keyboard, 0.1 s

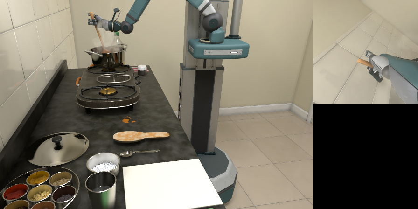R -402 146 1453, -85 -14 -51, -52 10 85, 0, tips 55 100 78, 23 47 56, 5 45 53. Base. Camera 1343, 0 41 91, 100 0 0

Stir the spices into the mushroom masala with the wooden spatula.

> d4 s22 q2
